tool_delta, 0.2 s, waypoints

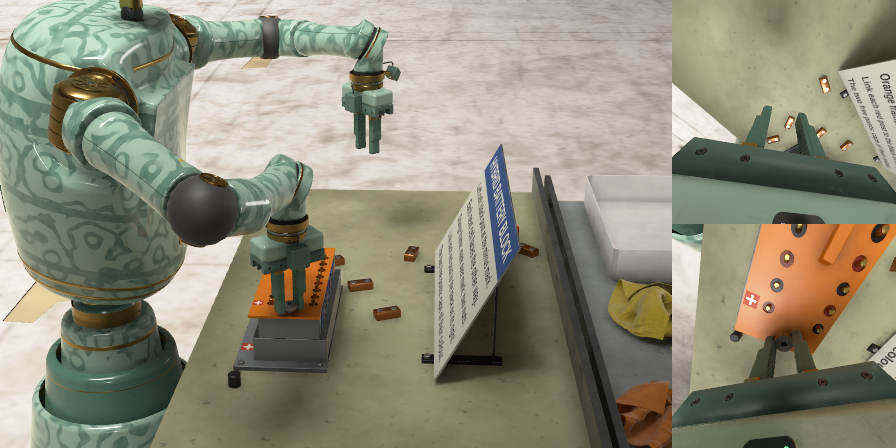R -90 766 1536, -1 100 0, 85 1 53, 24. L 52 661 2037, 0 100 0, 59 0 -81, 35. Base. Camera 875, -1 38 93, 100 2 0

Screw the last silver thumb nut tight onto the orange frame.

R499500499499499513494 L499500500500500500500 B500500501
